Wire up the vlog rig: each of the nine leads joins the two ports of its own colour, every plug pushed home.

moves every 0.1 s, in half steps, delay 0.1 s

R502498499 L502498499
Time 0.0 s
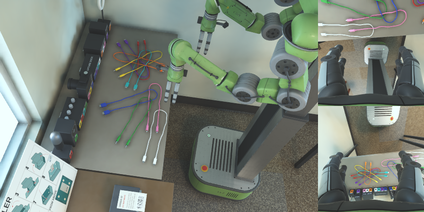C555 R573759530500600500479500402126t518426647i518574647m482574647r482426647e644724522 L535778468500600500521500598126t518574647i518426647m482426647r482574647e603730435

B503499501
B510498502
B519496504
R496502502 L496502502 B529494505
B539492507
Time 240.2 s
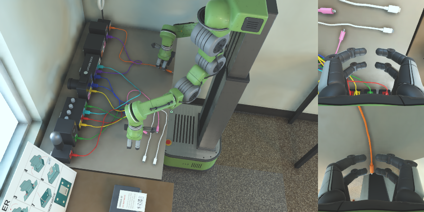C555 R529827545500600500545500589018t518483631i518517631m482517631r482483631e596773584 L494816416500600500489500401018t518517631i518483631m482483631r482517631e551774463

R501508502
R501518502
R501526502
R501530502
R501530502
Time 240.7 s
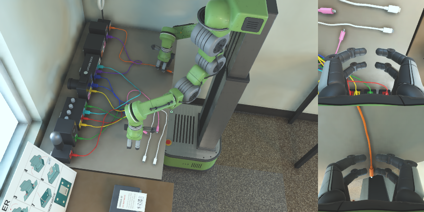C555 R529831546500600500545500589018t518483631i518517631m482517631r482483631e596774584 L494816416500600500489500401018t518517631i518483631m482483631r482517631e551774463

R501524502
R501514502
R500504500500500500500
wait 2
Rt501500500
Rt501502500i500497500m500497500r500503500
R501502502t500504500i500495500m500495500r500505500
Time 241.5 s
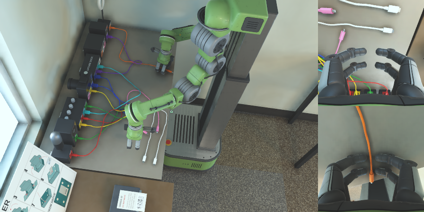C555 R529835546500600500545500589017t519484631i518517631m482517631r482483631e596775584 L494816416500600500489500401018t518517631i518483631m482483631r482517631e551774463

Rt500504500m500495500
Rt500504500i500495500m500495500r500505500
Rt500503500i500495500m500495500r500505500
R502502499t500503500i500495500m500495500r500505500
Rt500503500i500495500m500495500r500505500
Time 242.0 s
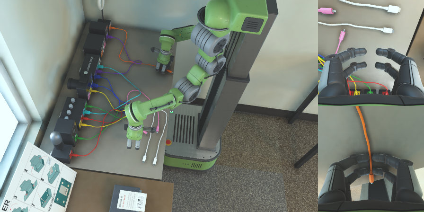C555 R529835546500600500545500589004t519489630i518510630m482510630r482490630e596775584 L494816416500600500489500401018t518517631i518483631m482483631r482517631e551774463

Rt500504500i500495500m500501500r500499500
Rt500504500i500495500m500501500r500499500
Rt500505500i500495500
Rt500503497i500494496m500494496r500506496
Rt500512491i500481486m500480487r500520487
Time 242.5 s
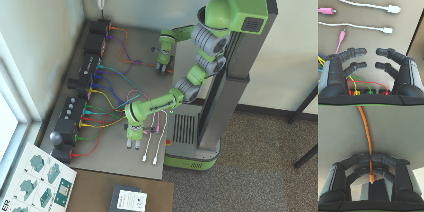C555 R529835545500600500545500589000t519492632i518507632m482510630r482491630e596775584 L494816416500600500489500401018t518517631i518483631m482483631r482517631e551774463

Rt500519483i500471473m500471476r500529476
R501494502t500521482i500469471m500470474r500530473
R501482502m500471475r500530474
R495462502500506500500t499519485i500471475m500473478r500528477
R487446506500516500500t499516489i500475481m500476483r500524482
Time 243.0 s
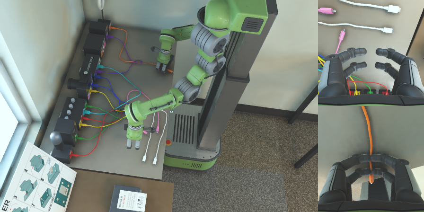C555 R529832546500600500547500588000t519494629i518505629m482507629r482493629e596774584 L494816416500600500489500401018t518517631i518483631m482483631r482517631e551774463

R469440514500538500500t500512492i500480486m500481487r500520487
R450444520500560500500t500509494i500485490m500485491r500515491
R434460525500576500500t500507496i500488493m500488493r500512493
R431478527501584497500t500505498i500492496m500492496r500509496
R428490526502588499500t500502499i500495498m500496498r500505498
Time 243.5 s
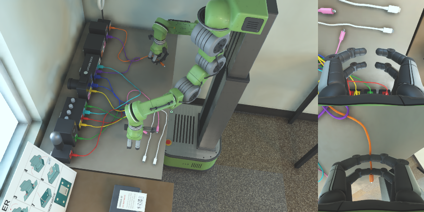C555 R518820550500600500581500559000t518494630i518505630m482507630r482492630e590774577 L494816416500600500489500401018t518517631i518483631m482483631r482517631e551774463

R428496526500590500500t500503498
R429500523501590502500m500495497r500506497
R430500520500590500500t500504497i500494496m500493497r500507496
R431498518500590500500t500505497i500493496m500492496
R431498518501590502500i500492495r500508495
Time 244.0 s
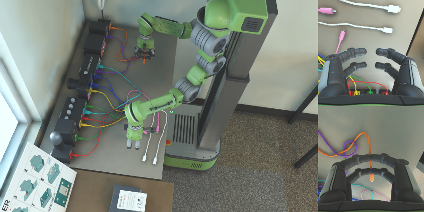C555 R497820556501600499597499475000t518493631i518505631m482508631r482492631e570778570 L494816416500600500489500401018t518517631i518483631m482483631r482517631e551774463

R431498513501588502500t500506496m500491495r500509494
R431500511501588502500i500491494m500490494r500510494
R428498510501590502500t500507496i500490494r500511494
R427498508500590500500t500507495i500489493m500489493r500512493
R424498507500590500500t500508495m500488493 Le501490502
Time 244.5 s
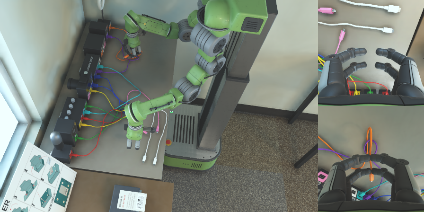C555 R481820559500600500557500418000t518493631i518505630m482508630r482492631e556778569 L494816416500600500489500401018t518517631i518483631m482483631r482517631e551774463

R423500508501588502500i500488492m500487492r500513492
R426506507501578502500t500509494i500487491r500514491
R435514507501562502500i500486491m500486491
R456526504499538503500t500510493i500485490m500485490r500515490
R477536503499520503500m500484490r500516489
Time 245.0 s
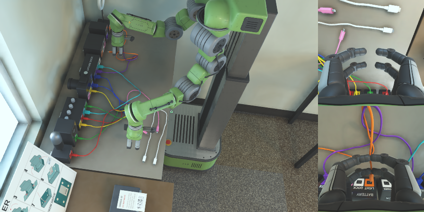C555 R461823561500600500492500400000t518493630i518505630m482508630r482493631e537775567 L493816416500600500489500401018t518517631i518483631m482483631r482517631e551772464

R495534502t500511493i500484489m500483489r500517489
R501524502t500511492i500483488r500517488
R503510501t500512492m500482488r500518488
Rt500512491i500482487m500481487r500519487
Ri500481486r500520486
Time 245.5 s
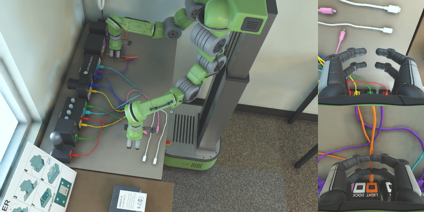C555 R460828561500600500489500401000t518494630i518505630m482508630r482493631e537776568 L494816416500600500489500401018t518517631i518483631m482483631r482517631e551772464

Rt500513491i500480486m500480486
Rt500513490i500480485m500479485r500521485
Rt500513491i500481486m500480486r500520486
Rt500511493i500484489m500483489r500517489
hold
R496500502
R490498502500498496500
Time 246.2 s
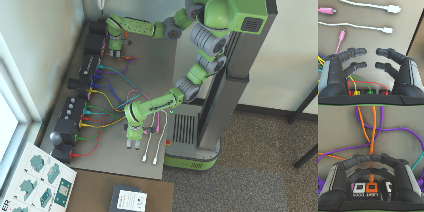C555 R460828561499600500489500401000t518494631i518505630m482508631r482493631e536776568 L494816416500600500489500401018t518517631i518483631m482483631r482517631e551772464

R485496505
R485498505500498496500
R486500502
R487498501
R488498503
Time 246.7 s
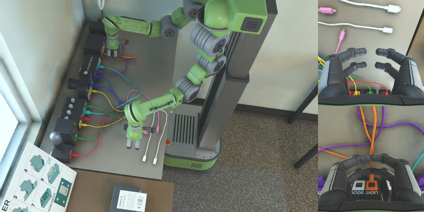C555 R456828561503600500490500400000t518494631i518505630m482508631r482493631e531773567 L493816416500600500489500401018t518517631i518483631m482483631r482517631e551772464

R488498503
R487498501
R487496501t500511492i500483488
R484494503t500513490i500480485m500479485r500521485 L501498502
R482494504t500516488i500477482m500476482r500524482
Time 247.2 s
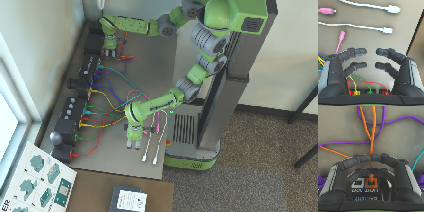C555 R454828561503600500490500400000t518494631i518505630m482508631r482492631e528771567 L494816416500600500489500401018t518517631i518483631m482483631r482517631e551772464

R485494505t500518486i500474478m500474479r500526479
R485494505t501519484i500472475m500471475r500529475
Rt501522481i500469470m500469472r500531472
Rm500468471r500531471
R486492504i500468470
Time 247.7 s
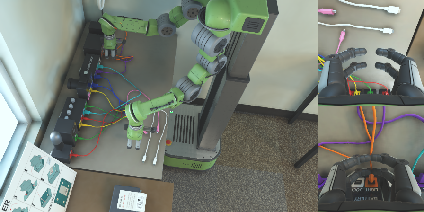C555 R453829562503600500490500400000t518494631i518506631m482508630r482492630e527771567 L494816416500600500489500401018t518517631i518483631m482483631r482517631e551772464

R484492503
R480492505r500532471
hold
hold
hold
R495494502 L487500515499494498500i500501500m500501500r500499500
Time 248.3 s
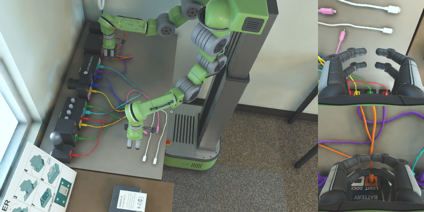C555 R452828562503600500490500400000t518494631i518505631m482508630r482493630e527770567 L494816416500600500489500401018t518517631i518483631m482483631r482517631e551772464

R501494502t500518485i500473476m500473477r500527477 L470500531499486498500
R503494501t500505493i500488489m500487490r500512490 L447500557500472500500
R503494501t500492499i500506498m500504498r500496498 L432498583501460502500
R503486501t500490500i500511500m500509500r500491500 L432496618501454502500
R503474503t500490502i500513501m500510501r500490501 L441496642500452500500
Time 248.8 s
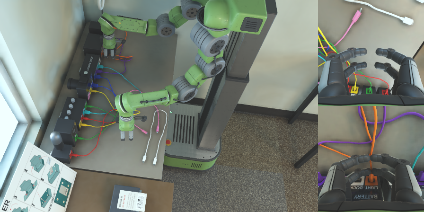C555 R452828562503600500490500400001t518490629i518507629m482509629r482491629e527771567 L482816430500600500511500401017t518517631i518484631m482483631r482517631e548773464

R511460510t500494501i500509501 L450498652500452500500
R520448526t500499500i500503500m500503500r500497500 L454498652501450502500
R537450554m500499500 L461498647501450502500
R556464582i500499500m500499500r500501500 L472498638501450502500
R570482602500502500500 L503498619503452501500
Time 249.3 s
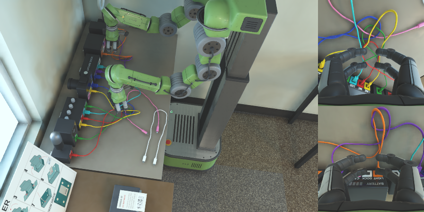C555 R459817572502600500490500400018t518483631i518517630m482517631r482483630e533772571 L469816470501600499555498417017t518517631i518484631m482483631r482517631e542776472

R577492613501502502500 L541498598503452501500
R580498615 L581498573503450501500
R581500613 L605498549503450501500
R579500609500500500500 L617500527503450501500
R573500603 L620502510502452499500
